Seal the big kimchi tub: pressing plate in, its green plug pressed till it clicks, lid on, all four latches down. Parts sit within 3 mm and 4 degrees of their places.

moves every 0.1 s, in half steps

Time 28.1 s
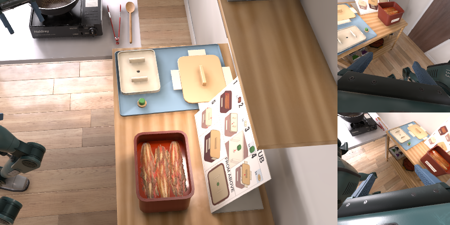C555 R376747415545567559589470467110e344764330 L383755515548562438428487432110e316774582

L500500500500500500460
L517502500500500500460
L547504500500500500460
L579508499503494500460
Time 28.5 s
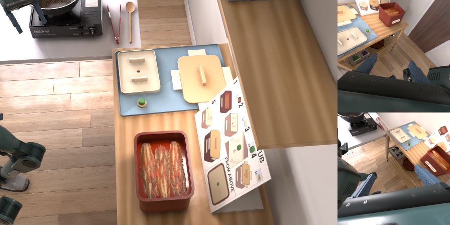C555 R376747415545567559589470467110e344763330 L390756515549562438429488431082e319774583

L605512497506484501460
L618518494508476504462
L622524494509470506500
L621534495509464506500e651546462
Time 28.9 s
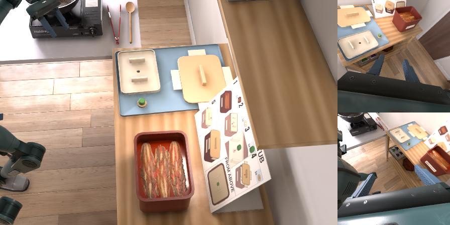C555 R376747415545567559589470467110e344763330 L416760514556568452443490419046e347776581

Re497498500 L618542494510460507500e623534454
L611554495512458509500e599520452
L605564497513456508500
L596576501512456509500
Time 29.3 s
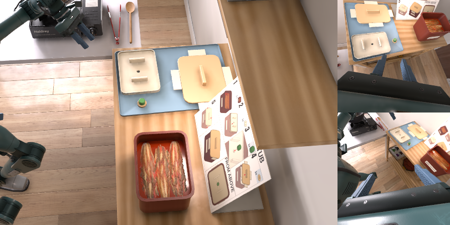C555 R376747415545567559589470467110e343763329 L438771513562574474468493406040e370782571

L589582506510458510500
L583590508508460511500
L577594510506462511500
L570596513504466509500
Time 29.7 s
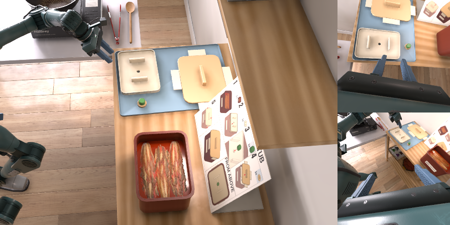C555 R376747415545567559589470467110e343763329 L456791514559580497497498400040e380788562

L564592515505472506500
L550574513504482505500
L533548508501490502500
L516526505
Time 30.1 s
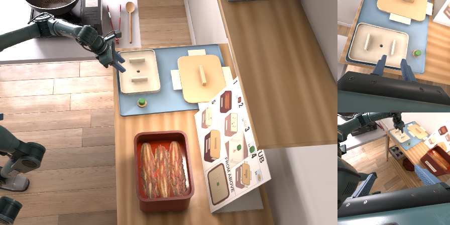C555 R376747415545567559589470467110e343763329 L468807517556583507513500401040e384793557

L507512502500498500500
L504504502
hold
hold
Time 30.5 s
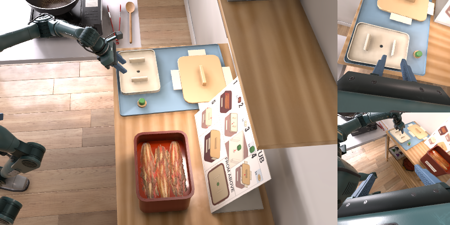C555 R376747415545567559589470467110e343763329 L468808517555583507513500401040e384793556

L503504500
L518524504
L536548505
L546562505500498500500
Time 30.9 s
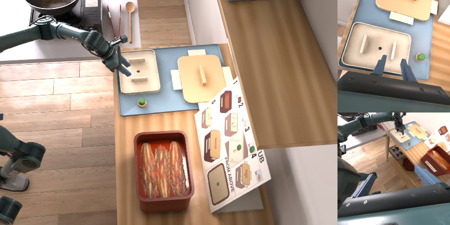C555 R376747415545567559589470467110e343763329 L474815518555583507513500401040e385795555

L548562507
L540556507
L531544505
L524534502
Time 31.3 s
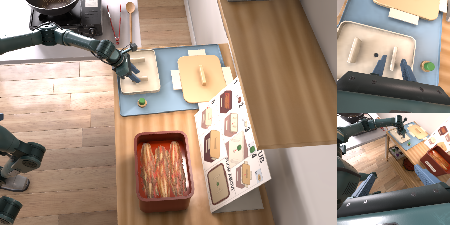C555 R376747415545567559589470467110e343763329 L482827519555583508514500401040e388799550

L520528503
L511518502
L506508501
L503502500
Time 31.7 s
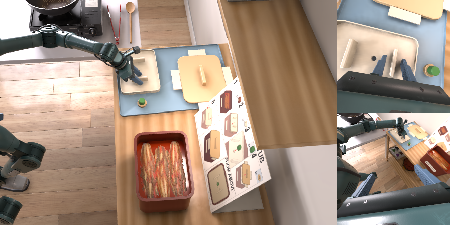C555 R376747415545567559589470467110e343763329 L485830519555583508514500401040e388800549

hold
hold
L500500500500500500460
hold
hold
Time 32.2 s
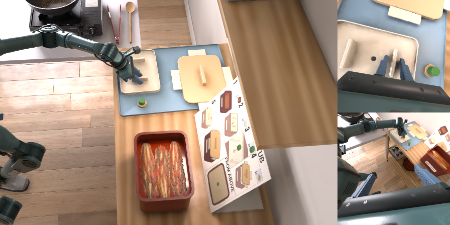C555 R376747415545567559589470467110e343763329 L485830519556583508514500401030e389800548

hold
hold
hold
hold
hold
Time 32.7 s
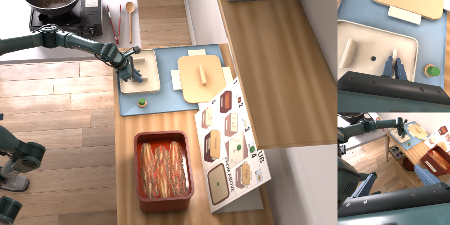C555 R376747415545567559589470467110e343763329 L485830519556583508514500401010e389800548

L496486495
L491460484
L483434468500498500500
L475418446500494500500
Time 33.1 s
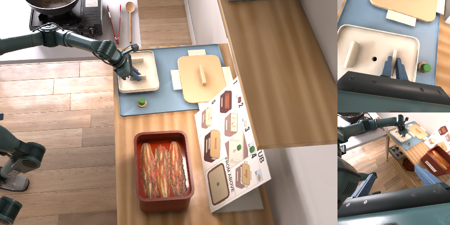C555 R376747415545567559589470467110e343763329 L483822516555583508515500401013e390798548

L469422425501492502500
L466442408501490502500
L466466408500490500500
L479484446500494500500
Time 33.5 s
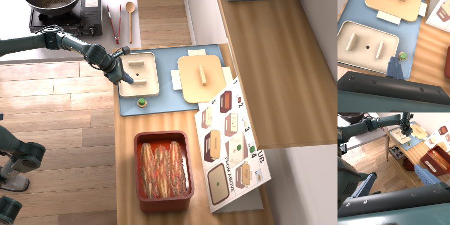C555 R376747415545567559589470467110e343763329 L475809497555583512522500402000e396794539

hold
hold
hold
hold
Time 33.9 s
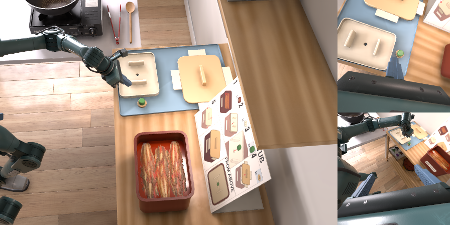C555 R376747415545567559589470467110e343763329 L475809495554583512522500403000e396793538

L500512527500504500540
L501526554500508500500
L503536568500510500500
L507542570500510500500
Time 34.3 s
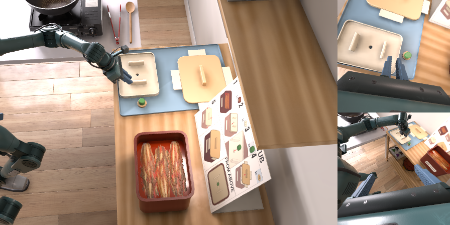C555 R376747415545567559589470467110e343763329 L475814505555583510517500402017e392795546

L513544555500508500500
L517542537
L523542518500502500500
L526544511
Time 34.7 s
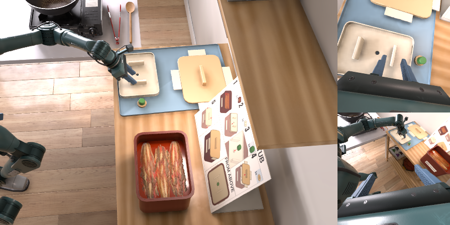C555 R376747415545567559589470467110e343763329 L478822514555583508514500401040e388798550

L524538505
L520528503
L513518500
L504508499
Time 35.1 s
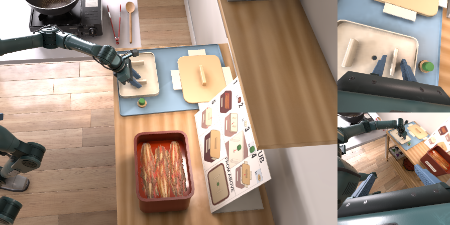C555 R376747415545567559589470467110e343763329 L483830515555583508513500401040e389800547

L500502500
L500500500
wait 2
L500500500500500500460
hold
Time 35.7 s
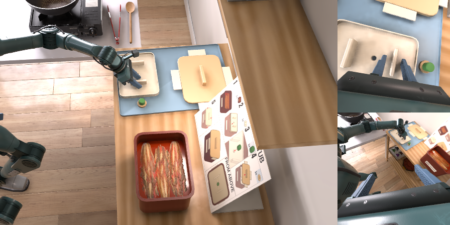C555 R376747415545567559589470467110e343763329 L483830515555583508513500401040e389800547

hold
hold
hold
hold
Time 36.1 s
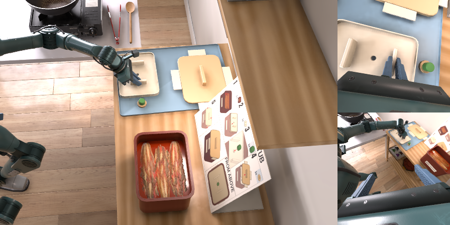C555 R376747415545567559589470467110e343763329 L483830515555583508513500401010e389800547

hold
hold
L500492500
L500474500
L500458500
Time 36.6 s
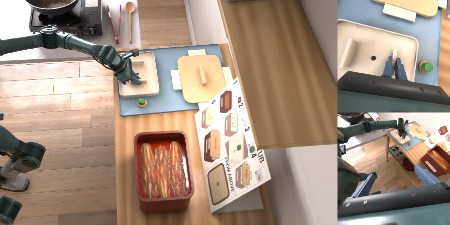C555 R376747415545567559589470467110e343763329 L483829515555583508513500401010e389800547

L500448500
L499442498
L499432496
L492434483502498499500
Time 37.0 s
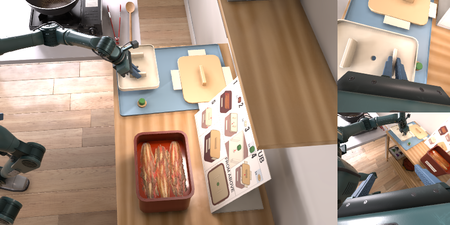C555 R376747415545567559589470467110e343763329 L483817515555583507513500401010e392795546

L481448464500496500500
L469466441500494500500
L458482424500492500500
L452492411500490500500
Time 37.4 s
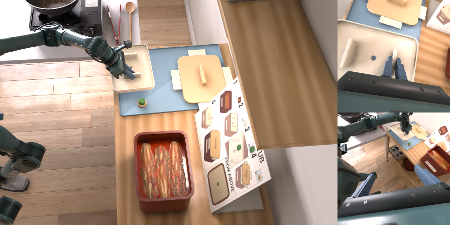C555 R376747415545567559589470467110e343763329 L478807505555583509517500401010e394792542

L450498405501488502500
L446498401501488502500e523490453
L445498399500490500500e524468455
L443498400500490500500e523458453
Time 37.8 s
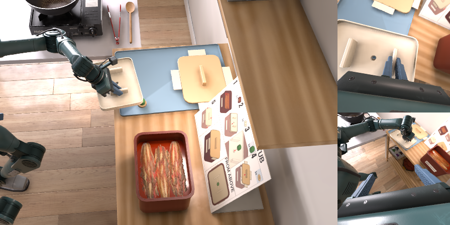C555 R376747415545567559589470467110e343763329 L465807481554583515527500404010e399790532

L444498402500488500500e522448446
L444498402500488500500e522436439
Re500502500 L444498402501490502500e516432431
L444498402501490502500e510434423
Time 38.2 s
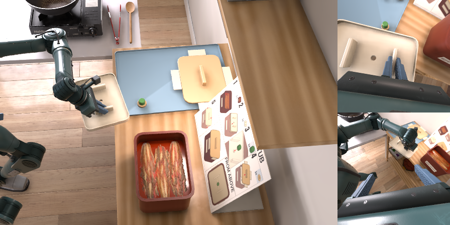C555 R376747415545567559589470467110e343763329 L454807462553583519535500406010e404777519

L447498405500488503500e502434416
L455498419498490501500e497446425
L467498442500494500500e494460445
L481500467e495476466
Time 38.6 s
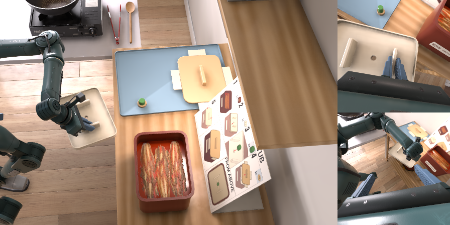C555 R376747415545567559589470467110e343763329 L443806443551583523542500409010e403765502

L492500483500498500500e497490482
L497500492
hold
hold
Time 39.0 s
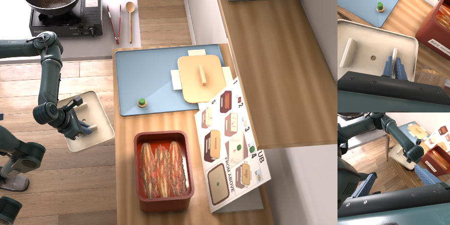C555 R376747415545567559589470467110e343763329 L442806439550583524543500410010e403764500

hold
L500498500
R500490500e500490500 L500490500e500490500
R500474500e500474500 L500474500e500474500
R498460501e500460500 L500458500e500460500
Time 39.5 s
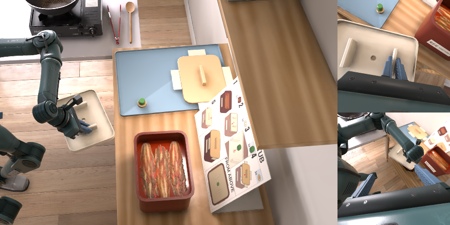C555 R376744415545567559589470467110e343760329 L442803439550583524543500410010e403761500

R498452501e501454502 L498450501e500454500
R500448500e502452503 L498448501e500452500
R500450500e502454503 L500450500e499452498
R500460500e500460500 L500458500e499458498
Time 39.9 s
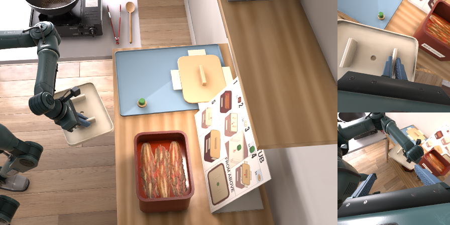C555 R376734415545567559589470467110e344750330 L441794439550583524543500410010e403751500

R500464500e499464498 L500462500e500462500
R500472500e498468497 L500472500e501466502
R500486500e496482495 L500486500e501480502
hold
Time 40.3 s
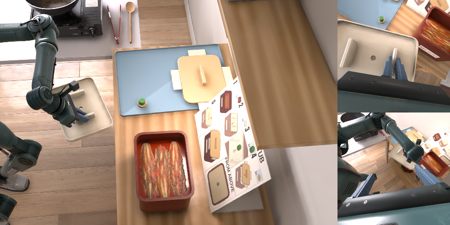C555 R376727415545567559589470467110e343743329 L442786439550583524543500410010e403744500

hold
hold
hold
hold
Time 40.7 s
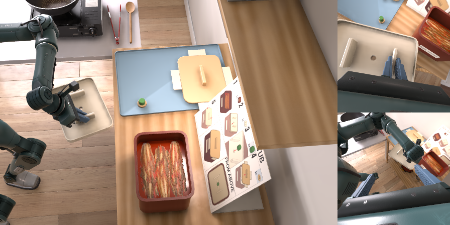C555 R376727415545567559589470467110e343743329 L442787439550583524543500410010e403744500

B505503496
B514508489
B525513480
B534518472
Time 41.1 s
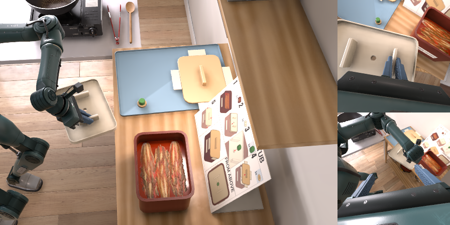C555 R379727414546567558589470465110e345743330 L445786437551583523541500409010e411744499

B543522465
B549525460
B554527456
B556528454
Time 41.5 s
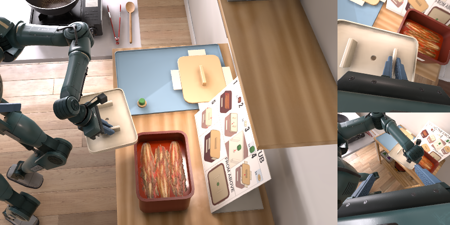C555 R396727412552567553584470455110e353743331 L464786427553583517531500405010e438744491

B556528454
B554527456
B550526459
B544523464
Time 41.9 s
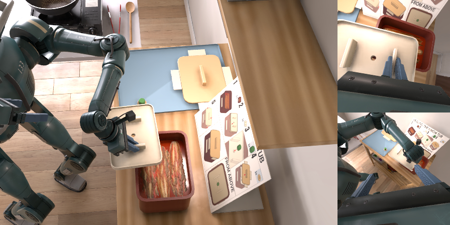C555 R419727404560567544576470442110e363743332 L489787409555583509515500401010e469744478

B537519470
B528514477
B518509485
B507504494
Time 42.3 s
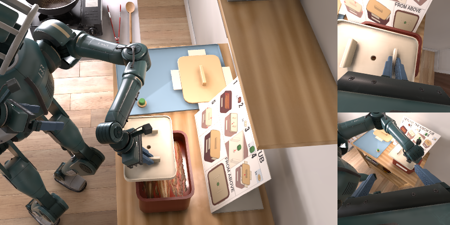C555 R429727400563567540572470437110e368743331 L499787399555583505508500400010e484744470

hold
hold
hold
hold
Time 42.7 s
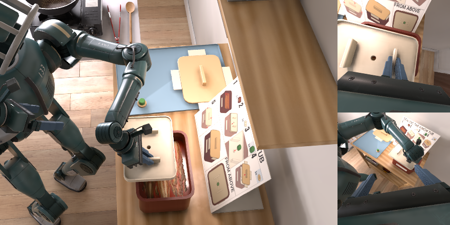C555 R429727400563567540572470437110e368743331 L499786399555583504508500400010e485744470

hold
hold
L524502485
L550506470
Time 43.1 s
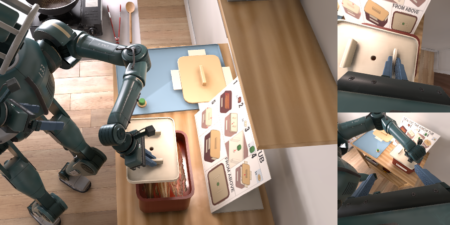C555 R429727400563567539571470437110e368743331 L501787398555583504508500400010e484744469

L555522467500498500500
L547538473
L531546482
L516546491
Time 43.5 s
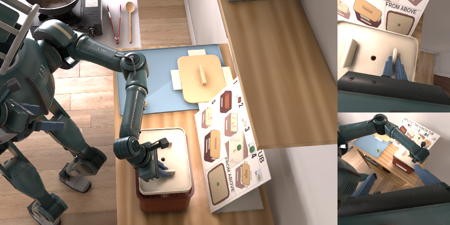C555 R429727399563567539571470437110e368743331 L512795391555583505509500400010e483749464

L505538496
L500530500
L498530501
L500536500
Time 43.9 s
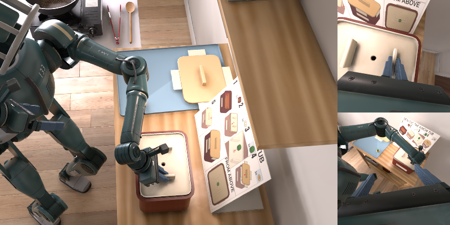C555 R429727400563567539571470437110e368743331 L512802391556583505509500400010e483753463

L500538500
L500536500
L498528501
L500516500
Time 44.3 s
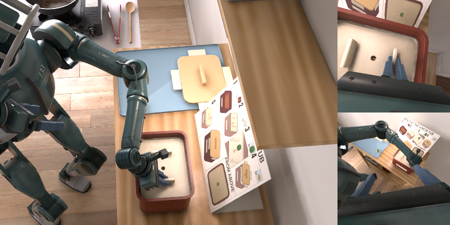C555 R429727400563567539571470437110e368743331 L512810391556583505509500400010e483757463

hold
hold
L498502501
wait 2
L500502500
L500504500501500502540
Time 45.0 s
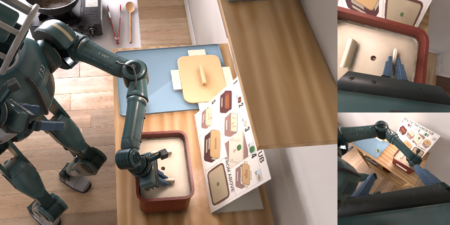C555 R429727400563567539571470437110e368743331 L512810391556583505509500400010e483757463

L500504500501500502540
L500504500501500502540
L500498500500500500534
L500498500
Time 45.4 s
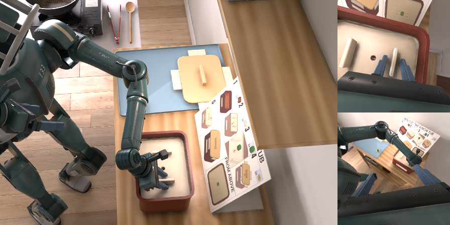C555 R429727399563567539571470437110e368743331 L512810391555583505509500400036e483757463

hold
hold
hold
L498494501
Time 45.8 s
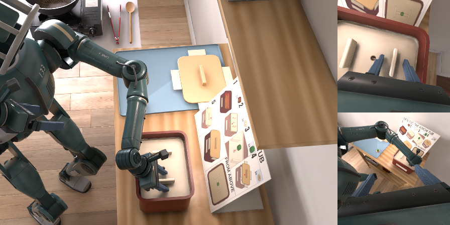C555 R429727400563567539571470437110e368743331 L512810391555583505509500400052e483757463

L497470502
L494440509500504500500
L491418534498516501500
L489412563500528503500
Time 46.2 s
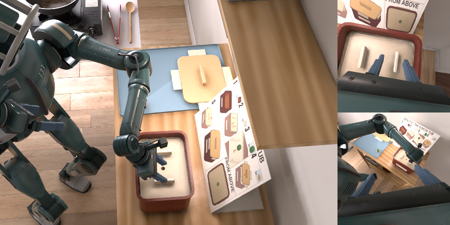C555 R429727399563567540571470437110e368743331 L510796396555583500500499400052e485751469

L490424587500536503500
L489444603502542503500
L488462611502546503500
L487474617501550504500
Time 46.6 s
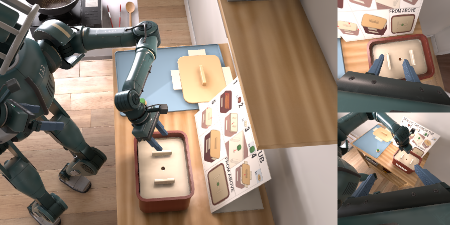C555 R429727399563567540572470437110e368743331 L508785419551584483468500405052e492745498

L487488620501552504500
L485498621502554503500
L482506620504554505500e449526660
L481512622504556505500e429528655
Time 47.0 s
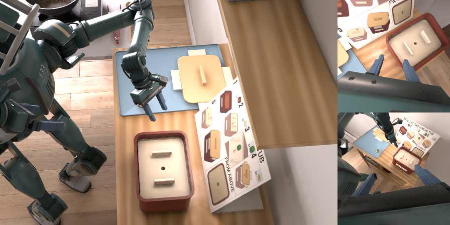C555 R429727400563567540572470437110e368743331 L504784446538586466433500426052e486750534

L480520620502556503500
L477526620504554502500
L474534616504550502500
L472540613504548502500
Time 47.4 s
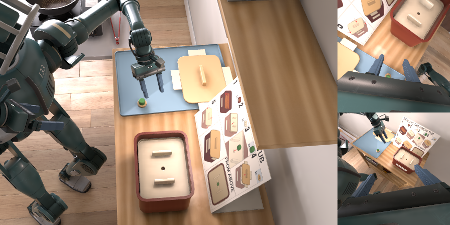C555 R429727400563567540572470437110e368743331 L499791472521587456409500458052e465758562

L468550611504546502500
L465560603504542502500
L461570589503532500500e401516541
L458574571503522500500e416518528
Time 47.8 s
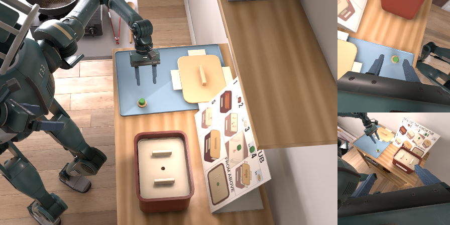C555 R429727400563567540572470437110e368743331 L492803491508588453402500482052e441762575

L465558543503512500500e443506517
L478540521e468502507
L489522508500502500500e484498505
L494510502e493498500
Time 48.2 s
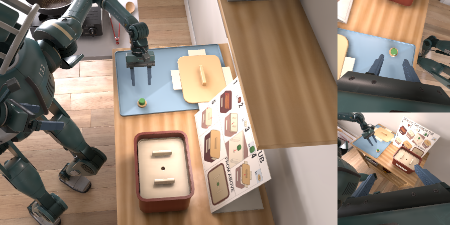C555 R429727400563567539571470437110e368743331 L487812497506588453401500488052e432763578

Le497500502
hold
hold
hold
